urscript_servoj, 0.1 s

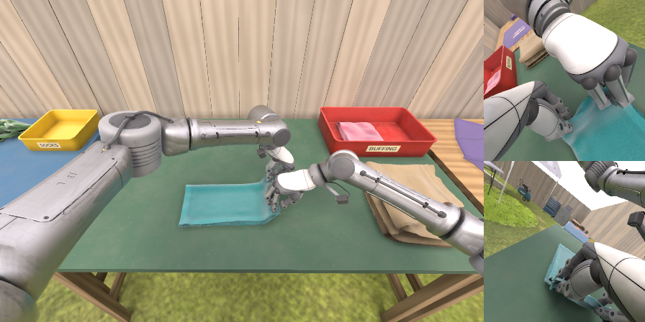R joints 36 49 -43 110 96 -55 -45, 553 -106 67, 0 28 -96, 1 96 28, 1, tips 17 41 134, 27 56 136, 7 59 135, -12 53 132. L joints 81 15 -83 68 92 -58 -24, 662 -106 66, 1 29 -96, 0 96 29, 2, tips 16 -38 135, 25 -56 136, 8 -57 137, -12 -52 131. Torso joints 742. Base. Head 0 43. Camera 139 -2 646, 73 0 -68, 0 -100 0
servoj([0.6358, 0.8541, -0.7556, 1.9155, 1.6675, -0.9667, -0.7790]) # right
rq_move(254) # right
set_thumb([0.017, 0.041, 0.134]) # right
set_index([0.027, 0.056, 0.136]) # right
set_middle([0.007, 0.059, 0.135]) # right
set_ring([-0.012, 0.053, 0.132]) # right
servoj([1.4092, 0.2596, -1.4432, 1.1950, 1.6046, -1.0160, -0.4119]) # left
rq_move(249) # left
set_thumb([0.016, -0.038, 0.135]) # left
set_index([0.025, -0.056, 0.136]) # left
set_middle([0.008, -0.057, 0.137]) # left
set_ring([-0.012, -0.052, 0.131]) # left
set_torso([0.742])
set_base([0.000, 0.000, 0.0000])
set_head([0.0014, 0.7498])

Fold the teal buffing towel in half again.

servoj([0.7022, 0.8561, -0.7812, 1.9693, 1.6119, -0.9968, -0.6410]) # right
rq_move(255) # right
set_thumb([0.021, 0.075, 0.118]) # right
set_index([0.020, 0.035, 0.126]) # right
set_middle([0.006, 0.048, 0.130]) # right
set_ring([-0.012, 0.052, 0.132]) # right
servoj([1.4235, 0.3528, -1.4217, 1.2968, 1.6496, -0.9917, -0.4028]) # left
rq_move(255) # left
set_thumb([0.021, -0.074, 0.119]) # left
set_index([0.021, -0.037, 0.127]) # left
set_middle([0.006, -0.043, 0.130]) # left
set_base([0.000, 0.000, -0.0002])
set_head([0.0033, 0.7496])
